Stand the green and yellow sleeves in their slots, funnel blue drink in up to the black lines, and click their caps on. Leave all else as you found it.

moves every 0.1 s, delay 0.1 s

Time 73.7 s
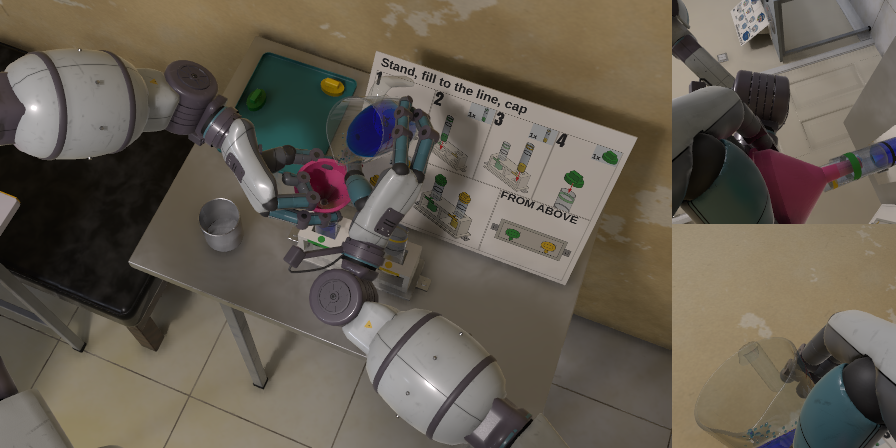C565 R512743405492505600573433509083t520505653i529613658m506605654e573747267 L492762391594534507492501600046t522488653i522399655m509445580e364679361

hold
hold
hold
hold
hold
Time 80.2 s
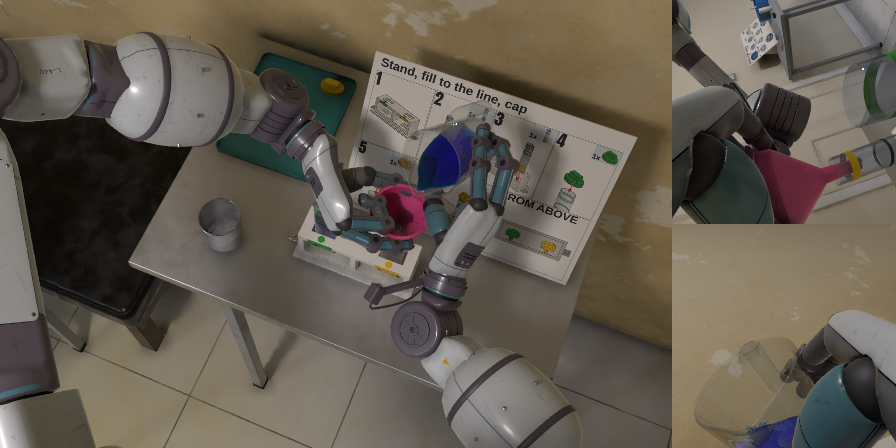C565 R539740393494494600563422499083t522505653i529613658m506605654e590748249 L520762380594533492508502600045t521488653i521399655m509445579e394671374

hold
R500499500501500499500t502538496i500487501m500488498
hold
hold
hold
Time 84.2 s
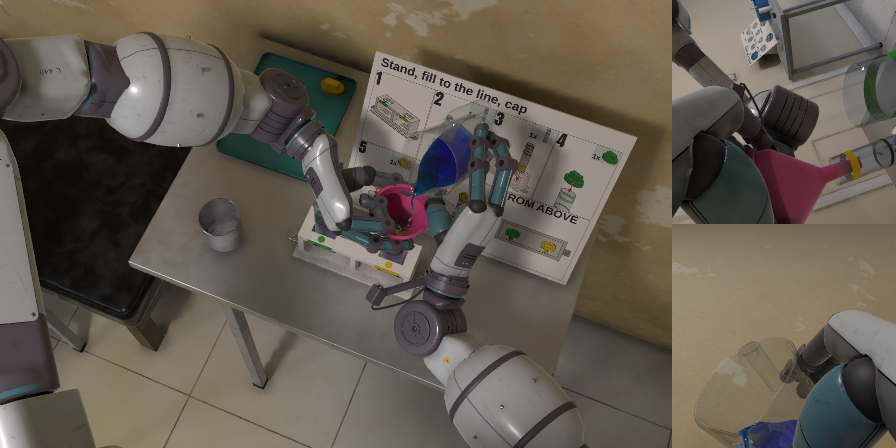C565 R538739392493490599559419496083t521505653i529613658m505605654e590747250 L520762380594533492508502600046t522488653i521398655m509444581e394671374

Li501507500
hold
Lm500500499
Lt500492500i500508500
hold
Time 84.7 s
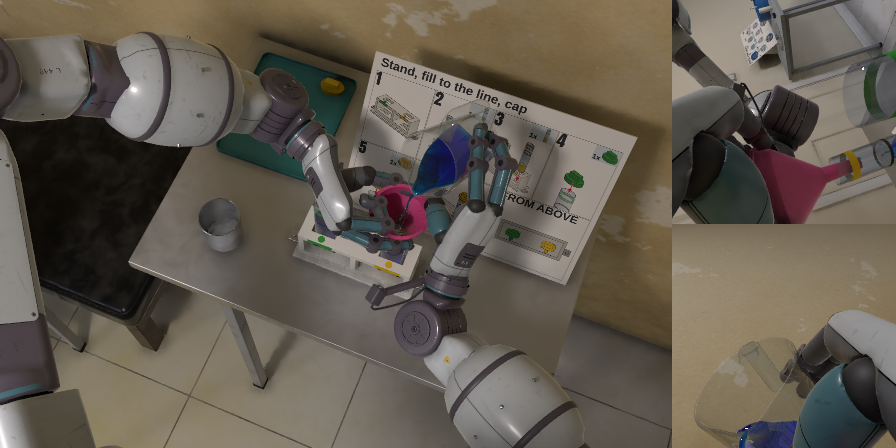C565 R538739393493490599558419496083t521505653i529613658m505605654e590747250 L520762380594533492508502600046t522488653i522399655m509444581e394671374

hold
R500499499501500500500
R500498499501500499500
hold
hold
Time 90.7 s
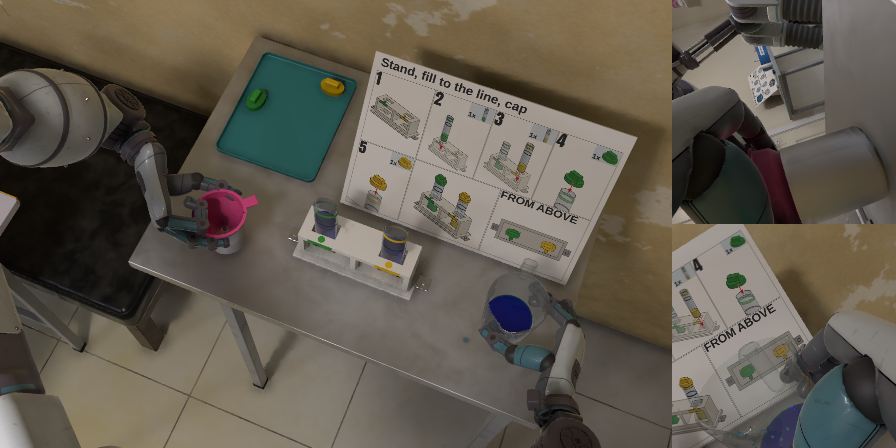C565 R567802354448549571580498560083t520505653i529613658m505605654e609750195 L447798395594530485515504599044t521487653i521400655m509445583e375691368

R501506500 Lt500497500i500503500m500500502
Lt500499500i500501500m500500504
Lm500500505
Lm500500505
Lm500500504
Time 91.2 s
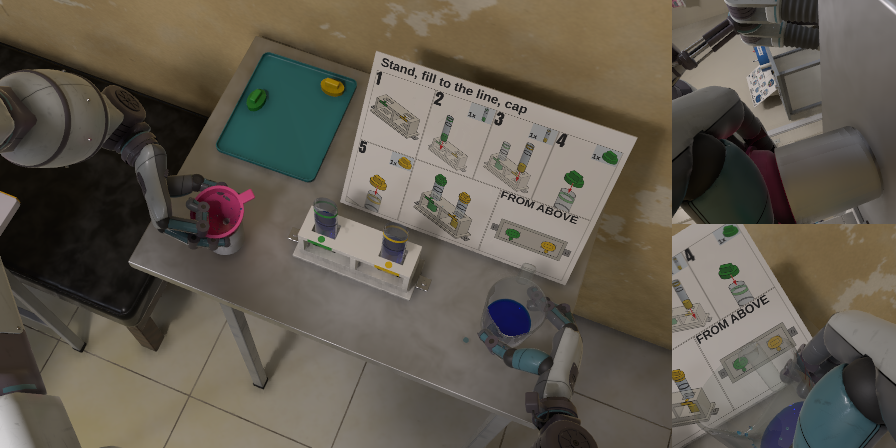C565 R567805354448549570580498560083t521505653i529613658m505605654e607752195 L447798395594530485515504599040t521484653i521402655m509446587e375691368

hold
hold
hold
R500501500t502527499i500491501m501491499 Lt500499500m500500501
R500502500t500508501i500498501m500497500 L500501500t500499500i500501500m500500501
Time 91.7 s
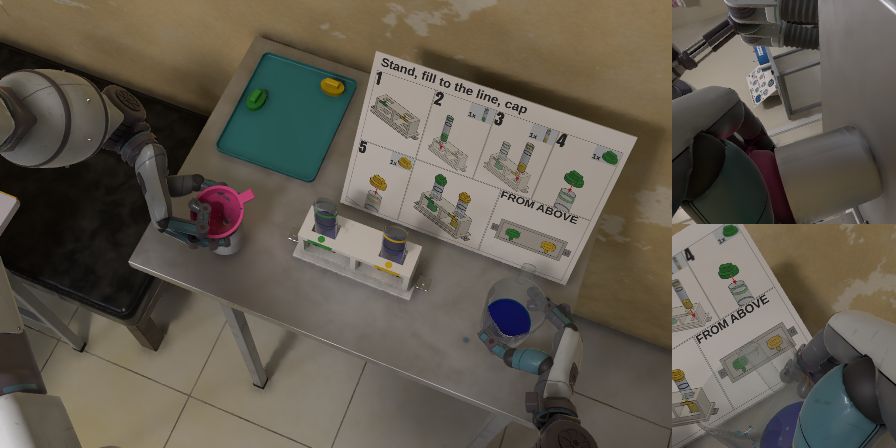C565 R567805354448549570580498560083t521505653i530613658m505605654e607752195 L447798395594530485515504599040t521484653i521402655m509446590e375691368

R500502500t499500500i500501500m500501500 Lt500501500i500499500m500500499
Rt499500500 L500501500m500500499
R499502500t499500500i500502500m500501500 L500501500t500502500i500498500
Rt499499500m500501500 L500501500
R500502500t499497500m500503500 L500501500t500504500i500496500
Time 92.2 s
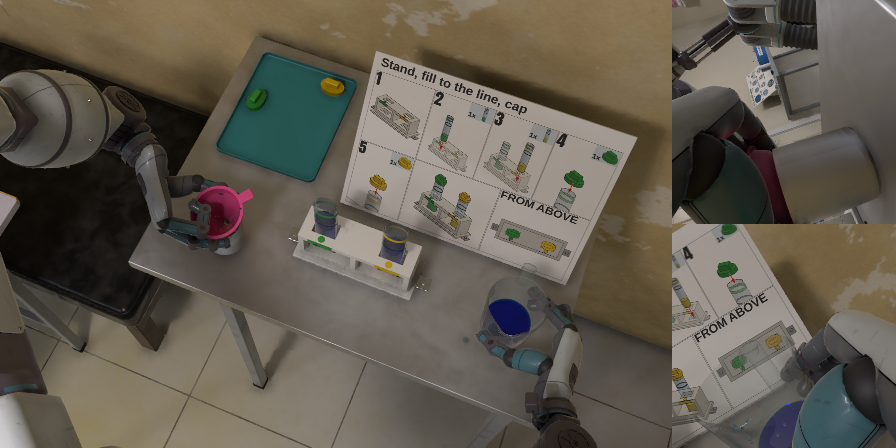C565 R567806354449549570580498560088t521502653i530615658m505606654e607753195 L447799395594530485515504599043t521486653i521400655m509446590e376691368

R501500500t499491500i500506499m500509500 L500501500t500507500i500492500m500500501
R504494494t500488500i500513497m500515500 L500502500t500509500i500490500m500500503
R509486487t501489499i500514496m500518500 L499501500t500511500i500489500
R514481481e513480482 L490495501t500511500i500489500m500500503
R516479478 L481489503t500511500i500489500
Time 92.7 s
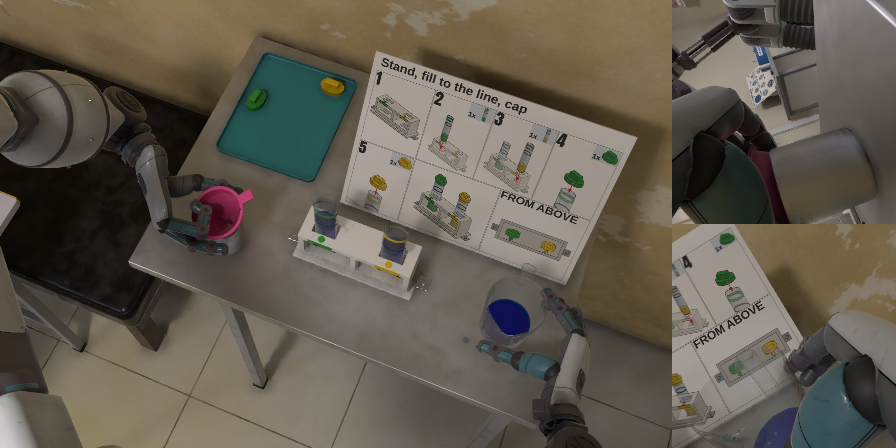C565 R571801349449549571580498560119t521488652i530628654m505627655e610748189 L446798395594530485515504599064t521500653i521385655m509446593e375691368

R516477478 L474485504501500500500t500510500i500491500
R515475479 L472483505502502500500t500496500i500502500m500500499
R514470481e512471480 L478487505504506500500t500489500i500509500m500500499
R512468483e512468483 L489491506507511500500i500509499
R510472488 L497495506509515501500t500492499
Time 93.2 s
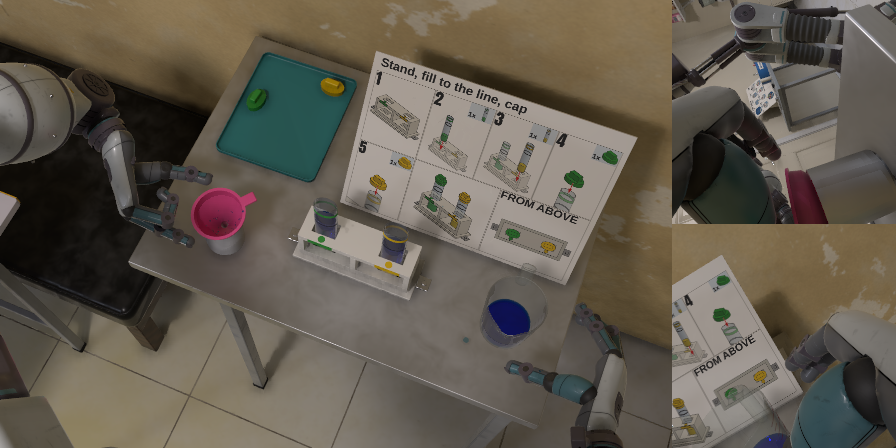C565 R578788339449549571580498560119t521488652i530629654m505628655e615738180 L434792397593531481520499598062t521498654i521387656m509446593e365690362

R508481493 L501497506510516502500t500492500i500504499
R504491497 L502498505511516502500t500490500i500507500
L501498504511516502500t500489500i500509500
L500498504511516503500t500490500i500510500
R500499500 L500498504512516503500t500490500i500510500
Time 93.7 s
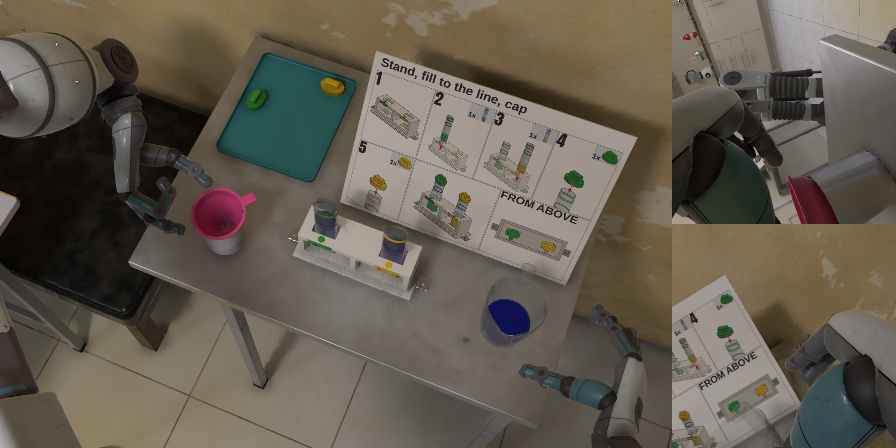C565 R580781336449549570580498560119t521488652i530629654m505628655e618730175 L433790399582541460551481584040t521483653i521398655m509446593e373684367

L502497505512516503500t500491500i500511500
L502497506512515504500t500491500i501511500
L502498507512515504500t500491500i501511500
L502499509512515504500t500491500i501510500
Ri500499500 L504499510512514505500t501494499i501508499m500500499
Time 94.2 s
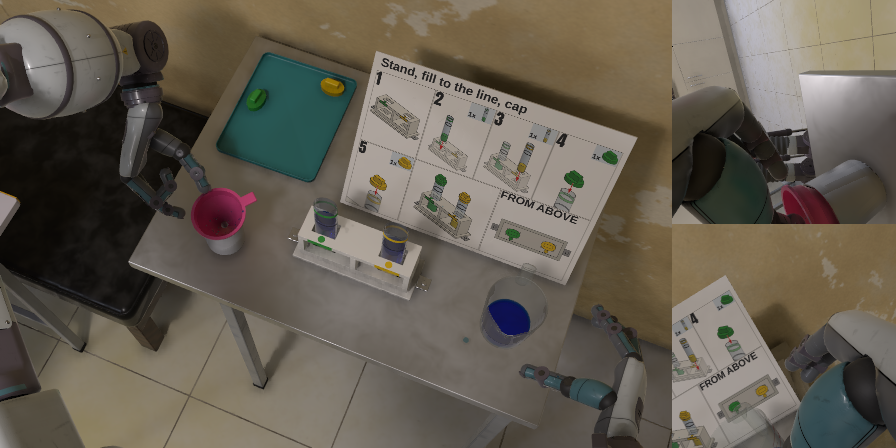C565 R580781336449549570580498560119t521488652i530629654m505628655e618730175 L433790403566556449573468560018t521469653i523415655m509446593e378677368

Ri500499501 L505500511512514505500t500501500i500501500m499500500
L506500514513514505500t500500501i500501500m500500501
L506501515513514505500t501495499i501505499m500500499
L508500518513513505500t502481495i503518495m500500497
L510501521513513505500t500496499i500501500m500499500
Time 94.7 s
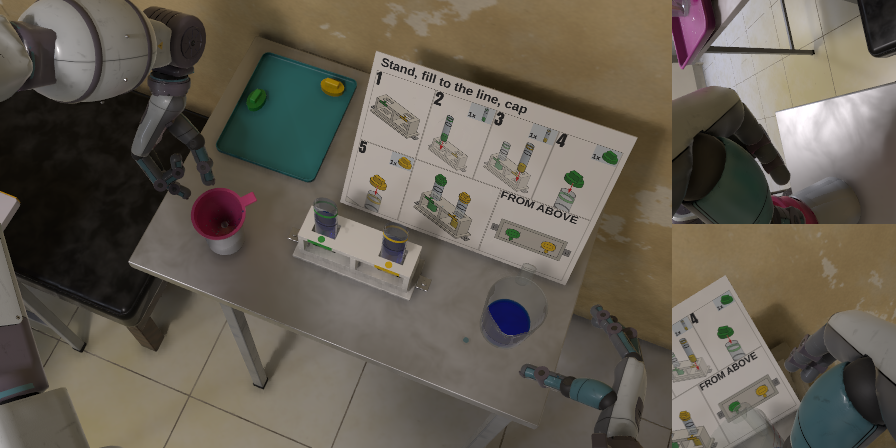C565 R581781336449549570580498560119t521488652i530628654m505628655e618730175 L435791410548571449587465533009t522464653i524422654m509446592e384671370

L511502524513513505500t499505501i499493502m500500502
L512503526514513505500m500500502
L514503529514513505500i499496501
L515503531514512506500t500502501
L517504534514512506500
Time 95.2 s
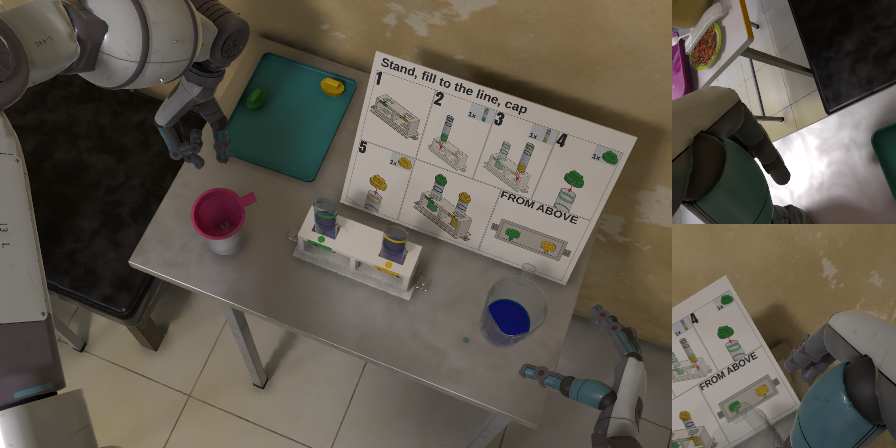C565 R580781336449549570580498560119t521488652i530628654m505628655e618730175 L440792424529586458595469502012t521464653i523419655m508446593e398664374

L518505536515512506500
L518506538515512505500
L518506538515512505500
L518505538515512506500
L518505536515511506500
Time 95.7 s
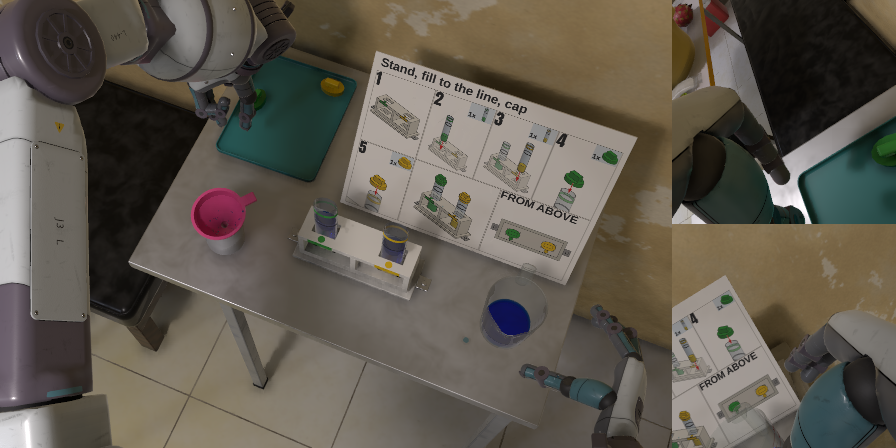C565 R580781336449549570580498560119t521488652i530628654m505628655e618730175 L449795448510597479594484470013t521465654i523419655m508446593e422663378

L516504532515510505500
L512503526514510504500e523500500
L508502518511508504500e512502500
L504502510508505503500e504504501
L501502504
